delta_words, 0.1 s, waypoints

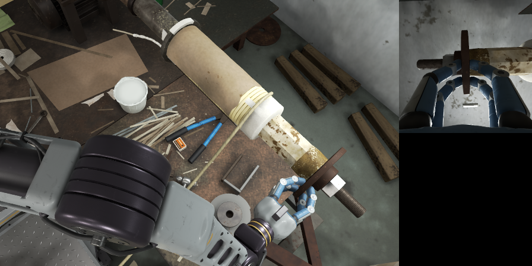R 279 789 222, 72 26 64, -66 -1 75, 8, tips 19 -11 147, 18 12 146, -18 13 146, -18 -11 146. Camera 1321, 4 90 42, 100 -5 0

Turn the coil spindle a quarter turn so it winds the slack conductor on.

R right 7 up 27 away 6 tipnear 8 tipleft 9 close 8t499525486i500466480m500467482r500531481
